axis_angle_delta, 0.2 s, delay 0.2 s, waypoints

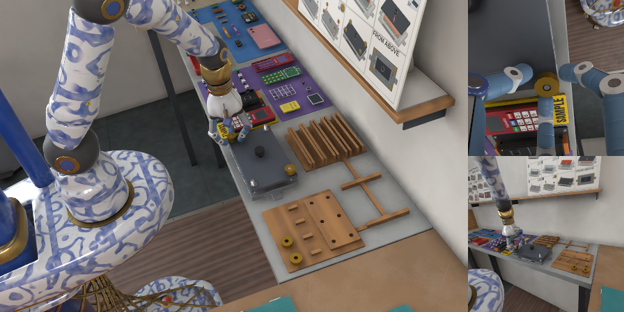R 420 70 905, 1 -1 -100, -69 72 -1, 32, tips 0 -24 146, 21 12 147, -21 12 146. Base. Camera 189 -841 1695, 18 72 -68, 91 -38 -17

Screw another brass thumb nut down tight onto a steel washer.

position: 0.0 0.1 0.0; rotation: 0.01 0.00 1.00 50.9; gripper: 2.2; thumb: 0.0 0.5 0.0; index: -0.4 -0.2 0.0; middle: 0.4 -0.2 0.0
base: 0.0 0.0 0.0
